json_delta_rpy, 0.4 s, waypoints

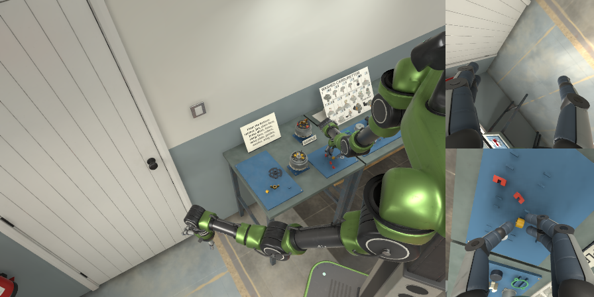R 257 -625 865, 0 0 -100, 99 -11 0, 19, tips 0 -19 146, 12 17 147, -12 18 147. L 727 220 1018, 48 0 -88, -88 0 -48, 126, tips 0 75 145, 12 -74 147, -12 -74 147. Base. Camera 211 614 2184, 40 -58 -71, -89 -43 -15

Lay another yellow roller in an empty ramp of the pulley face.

{"right": {"position": {"x": -0.5, "y": 0.7, "z": -14.2}, "rotation": {"roll": 0.1, "pitch": 0.1, "yaw": -0.5}, "grip": 0.16, "index": {"index_x": 0.0, "index_y": 0.3, "index_z": 0.1}, "middle": {"middle_x": 0.0, "middle_y": 0.2, "middle_z": 0.0}}, "left": {"position": {"x": 0.1, "y": -0.2, "z": 0.0}, "rotation": {"roll": 0.0, "pitch": -0.1, "yaw": 0.0}}, "base": {"forward": 0.0, "left": -0.1, "turn_left": 0.0}}
